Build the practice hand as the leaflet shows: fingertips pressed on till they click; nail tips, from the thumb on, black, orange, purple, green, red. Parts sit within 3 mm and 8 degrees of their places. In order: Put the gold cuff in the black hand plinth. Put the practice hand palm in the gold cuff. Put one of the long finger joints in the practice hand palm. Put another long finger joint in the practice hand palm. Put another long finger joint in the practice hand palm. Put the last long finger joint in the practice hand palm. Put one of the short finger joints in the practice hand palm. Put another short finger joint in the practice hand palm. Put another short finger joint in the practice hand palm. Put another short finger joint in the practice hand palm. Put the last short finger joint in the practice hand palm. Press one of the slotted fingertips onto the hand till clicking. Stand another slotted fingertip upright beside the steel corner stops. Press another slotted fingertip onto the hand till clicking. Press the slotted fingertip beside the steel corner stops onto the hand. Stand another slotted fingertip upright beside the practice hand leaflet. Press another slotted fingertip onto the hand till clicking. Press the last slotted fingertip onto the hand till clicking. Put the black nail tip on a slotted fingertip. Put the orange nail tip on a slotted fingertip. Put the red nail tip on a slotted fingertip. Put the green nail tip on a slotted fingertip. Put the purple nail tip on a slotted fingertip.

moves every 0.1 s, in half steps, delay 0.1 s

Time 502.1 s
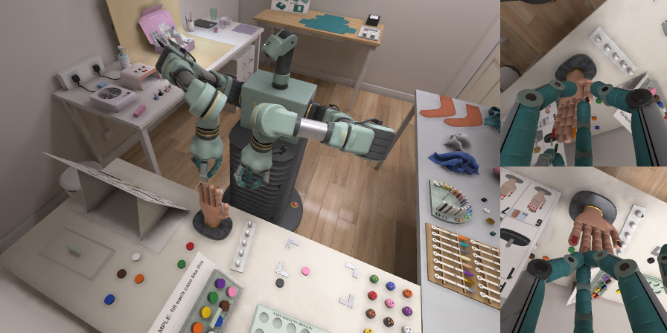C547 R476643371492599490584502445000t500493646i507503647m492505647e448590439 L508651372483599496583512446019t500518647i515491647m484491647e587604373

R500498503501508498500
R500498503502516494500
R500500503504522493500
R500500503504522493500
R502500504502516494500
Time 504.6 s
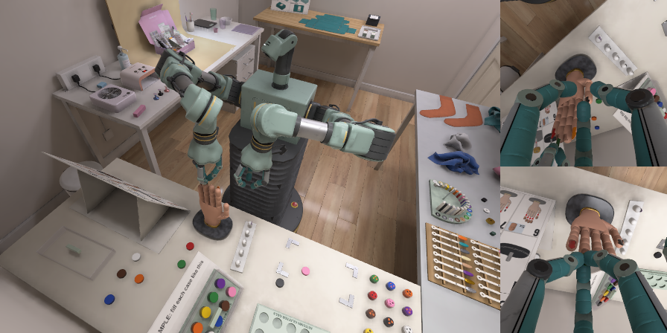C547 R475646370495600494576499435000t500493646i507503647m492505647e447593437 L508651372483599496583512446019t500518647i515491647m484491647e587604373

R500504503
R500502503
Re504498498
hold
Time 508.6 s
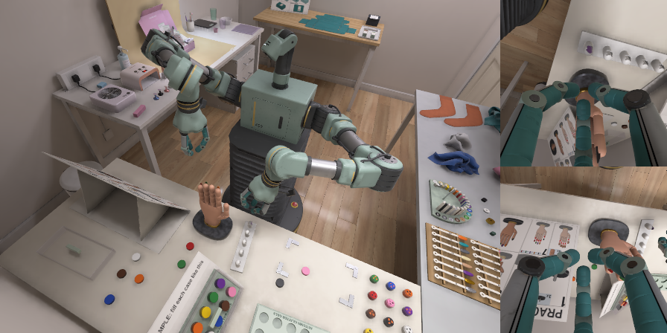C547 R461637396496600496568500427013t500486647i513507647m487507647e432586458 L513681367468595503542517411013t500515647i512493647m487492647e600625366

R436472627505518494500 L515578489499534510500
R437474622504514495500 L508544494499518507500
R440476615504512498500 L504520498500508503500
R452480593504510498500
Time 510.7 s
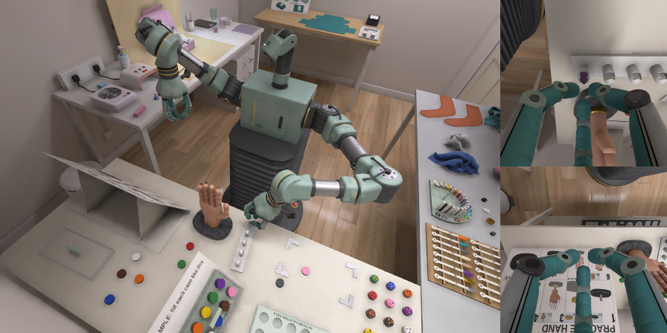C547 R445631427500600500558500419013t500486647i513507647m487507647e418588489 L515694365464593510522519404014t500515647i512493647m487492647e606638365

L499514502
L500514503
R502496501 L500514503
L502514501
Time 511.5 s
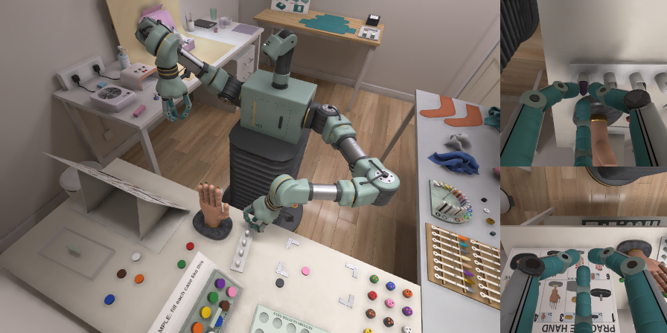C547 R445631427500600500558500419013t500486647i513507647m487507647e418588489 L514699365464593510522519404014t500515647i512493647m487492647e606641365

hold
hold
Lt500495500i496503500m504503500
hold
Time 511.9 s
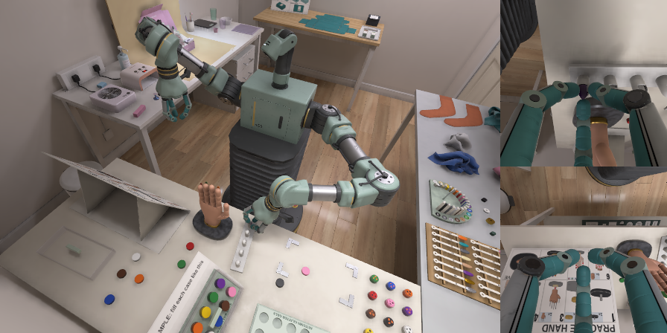C547 R445631427500600500558500419013t500486647i513507647m487507647e418588489 L514700365464593510522519404013t500515647i512493647m487492647e606641365

Lt500494500i495503500m504503500
Lt500494500i495503500m505503500
Lt500498499i499500499m501500499
Li498501499m502501499
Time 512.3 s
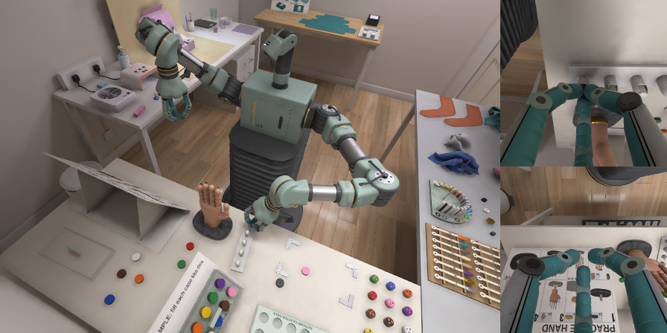C547 R445631427500600500558500419013t500486647i513507647m487507647e418588489 L514700365464593510522519404004t500509648i509496648m490495648e606641365

Li498500498m502501498
L500494503i498501499
L500492503498500493500
L497490503496500483500
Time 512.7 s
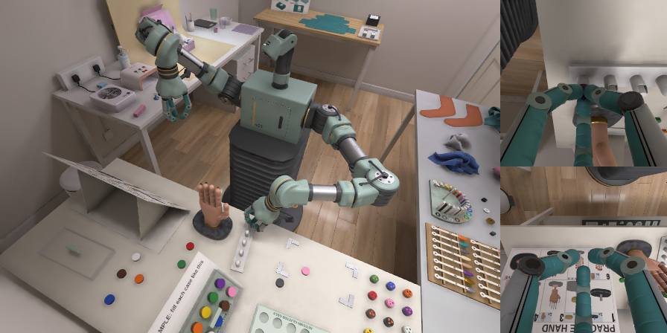C547 R445631427500600500558500419013t500486647i513507647m487507647e418588489 L514700365464593510522519404003t500509646i508495647m491495646e606641365

L496490502491500474500
L495492503491500468500e430450495
L496492502490500465500
L497492503489500464500
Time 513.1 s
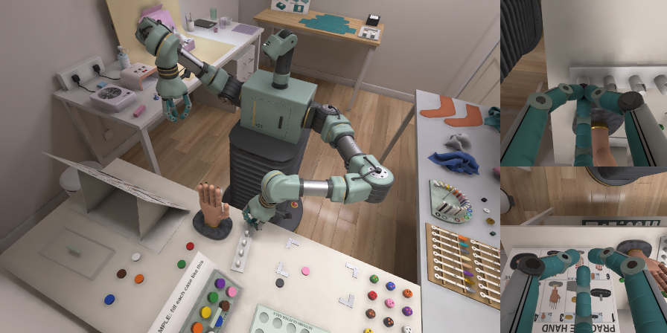C547 R445631427500600500558500419013t500486647i513507647m487507647e418588489 L514699365477597506524512404002t500509646i508496646m491495646e599636364

L497490503491500471500
L497486503493500481500
L500482503
L502476501
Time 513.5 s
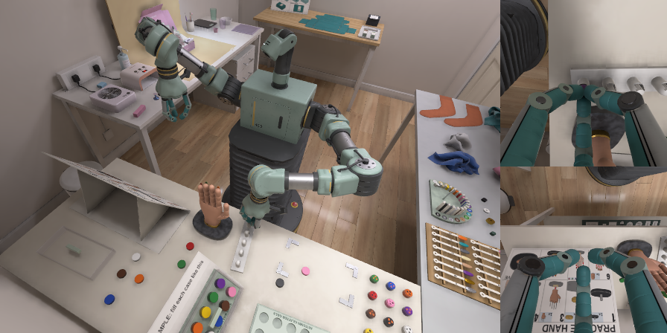C547 R445631427500600500558500419013t500486647i513507647m487507647e418588489 L514697365493600502526504403002t500509646i508496646m492496646e588629364

L502474501
L502476501
L502482501
L502488501
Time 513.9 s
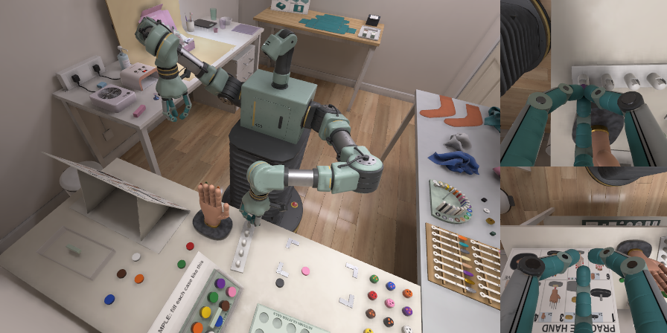C547 R445631427500600500558500419013t500486647i513507647m487507647e418588489 L514694365493600501526503403002t500509646i508496646m492496646e587626365

hold
hold
hold
L506498502499498507500
L509500502500494513500
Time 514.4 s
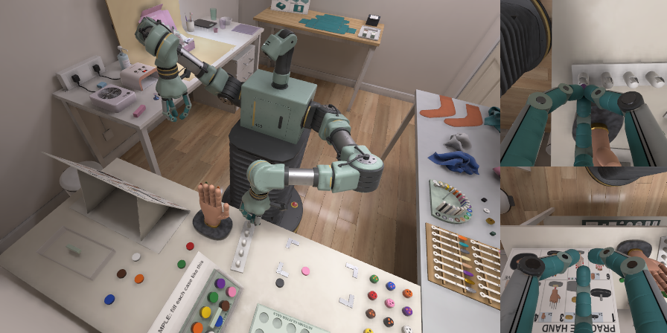C547 R445631427500600500558500419013t500486647i513507647m487507647e418588489 L514693365493600501526503403002t500509646i508496646m492496646e588625365

L511500502500490518500
L511500502499490520500
L510500501
hold
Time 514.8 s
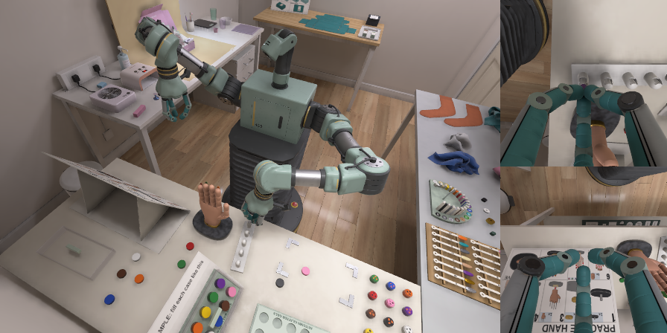C547 R445631427500600500558500419013t500486647i513507647m487507647e418588489 L515693365485599500529505405002t500509646i508496646m492496646e594628364

L502500501
L500502503
hold
L502504501
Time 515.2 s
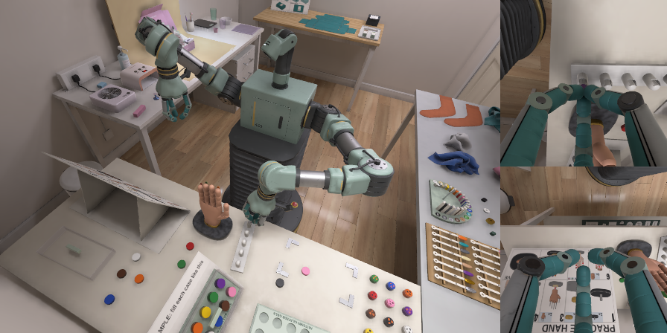C547 R445631427500600500558500419013t500486647i513507647m487507647e418588489 L515694365482598500531505405002t500509646i508496646m492496646e596629364

L502504501
L499504502
L499504502
L499504502
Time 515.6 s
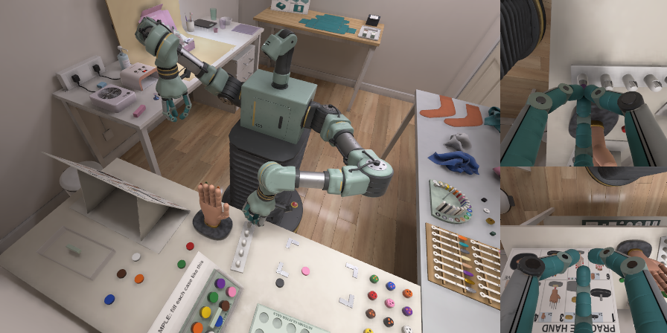C547 R445631427500600500558500419013t500486647i513507647m487507647e418588489 L515695365482598500531505405002t500509646i508496646m492496646e596630364

L500504503
L500504503
L500506503
L502506501
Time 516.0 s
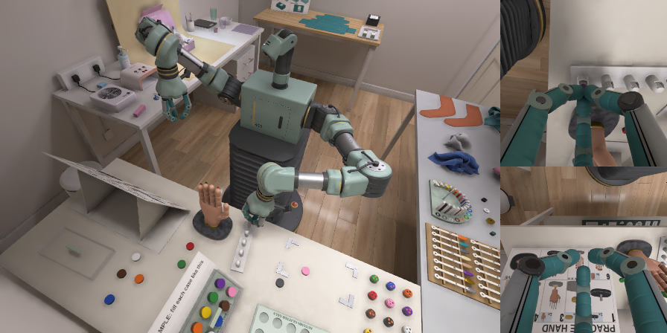C547 R445631427500600500558500419013t500486647i513507647m487507647e418588489 L515696365482598500531505405002t500509646i508496646m492496646e595631364

L502504501
hold
hold
hold
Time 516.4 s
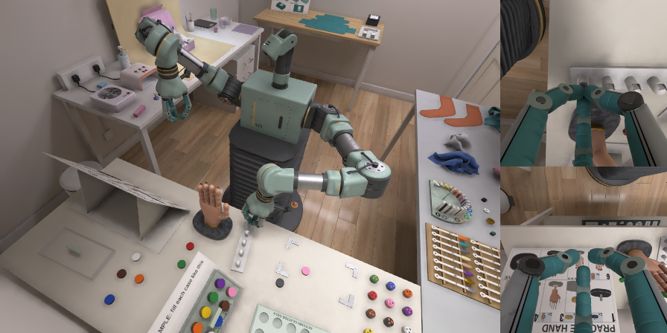C547 R445631427500600500558500419013t500486647i513507647m487507647e418588489 L514697365482598500531505405002t500509646i508496646m492496646e595631364

L502500501
L502502501
L502506501
L502506501
Lt500501500i501499500m499499500
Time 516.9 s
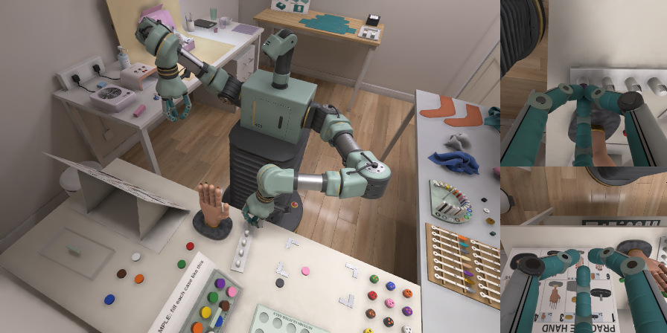C547 R445631427500600500558500419013t500486647i513507647m487507647e418588489 L514698365482598500531505405002t500509646i508496646m492496646e595632364

Lt500504500i503498500m497498500
Lt500506500i505497500m495497500
hold
Lm497498501
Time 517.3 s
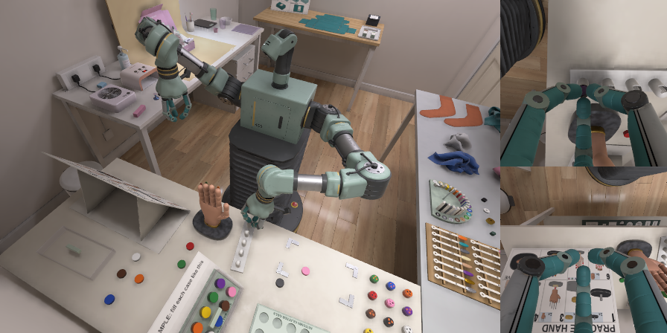C547 R445631427500600500558500419013t500486647i513507647m487507647e418588489 L514698365482598500531505405009t500513646i511494646m489494646e595632364

hold
L502494501
L502490501502500501500
L502488501502502507500
L503488500505504512500
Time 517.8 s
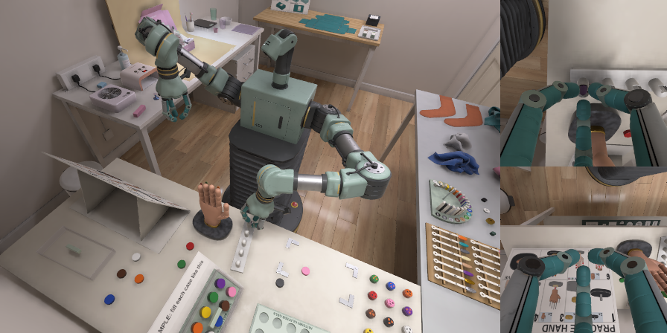C547 R445631427500600500558500419013t500486647i513507647m487507647e418588489 L514698365482598500531505405014t500515646i512493646m487492647e595632364

L504488498509506521500
L504488498512510526500
L504490498512508526500
L503490500510508522500
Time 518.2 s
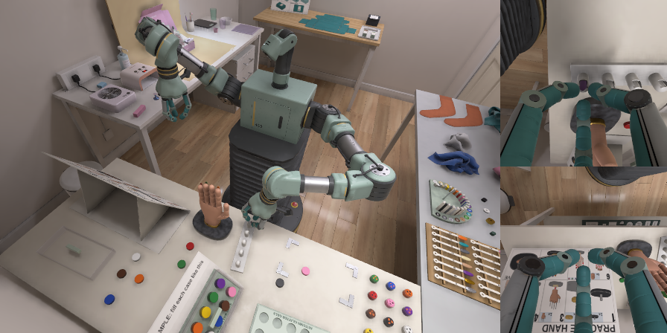C547 R445631427500600500558500419013t500486647i513507647m487507647e418588489 L514696365473596505527512404014t500515646i512493646m487492647e601635364

hold
hold
hold
L500496500
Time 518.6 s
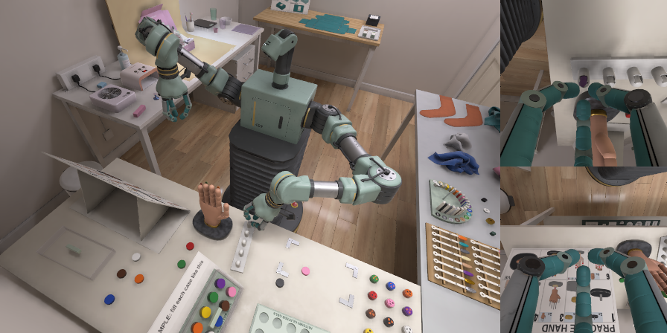C547 R445631427500600500558500419013t500486647i513507647m487507647e418588489 L514695365464593510522519404014t500515646i512493646m487492647e606638365

hold
hold
L500500503500492500500
L500502506500484500500
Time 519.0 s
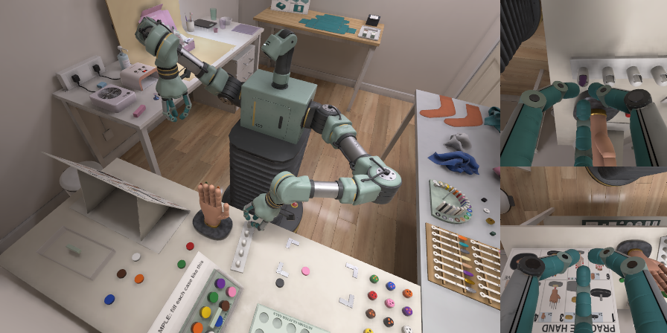C547 R445631427500600500558500419013t500486647i513507647m487507647e418588489 L514695365464593510522519404014t500515646i512493646m487492647e606638365

L500502506500476500500
L500502506499476502500
L499504504499482502500
L500506503
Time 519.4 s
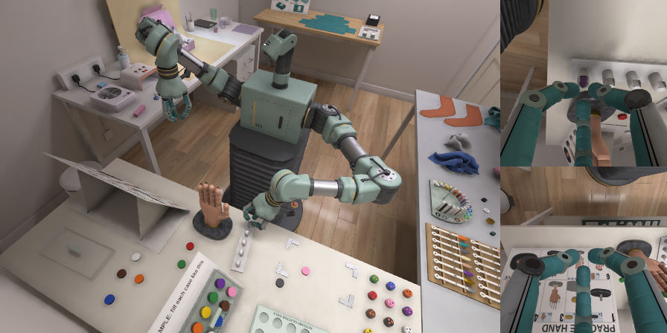C547 R445631427500600500558500419013t500486647i513507647m487507647e418588489 L514696365463593505533519408014t500515646i512493646m487492647e606639365

L502506501
L502508501
L502510501
L502512501
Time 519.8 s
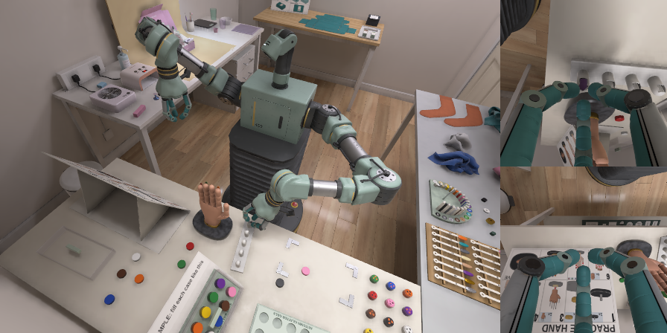C547 R445631427500600500558500419013t500486647i513507647m487507647e418588489 L514697365462593504536518408014t500515646i512493646m487492647e606640365

L502512501
L502510501
L500506503
hold
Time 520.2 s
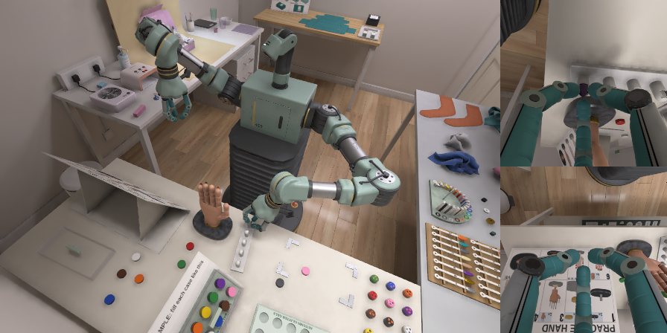C547 R445631427500600500558500419013t500486647i513507647m487507647e418588489 L514700365463593504536519409014t500515646i512493646m487492647e606641365

hold
L502498501t500497500i497502500m504502499
Lt500496500i496502500m505503499
Li496502500m505503500
Lt500496500i496502500m504502500
